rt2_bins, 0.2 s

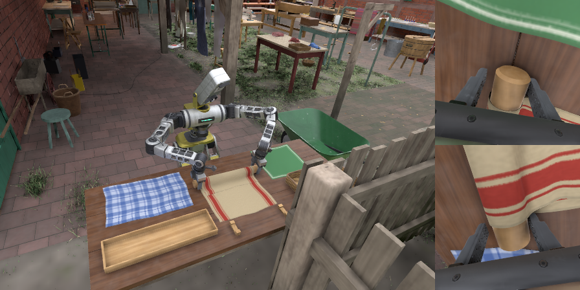R 445 -195 26, -23 1 -97, 97 -2 -23, 62. L 455 202 26, -23 0 -97, 97 -2 -23, 61. Base. Camera 1543 -625 1079, -75 37 -55, 42 91 5

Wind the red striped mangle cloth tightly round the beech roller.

0 116 128 127 128 128 128 112 115 128 127 128 128 128 113 128 128 128
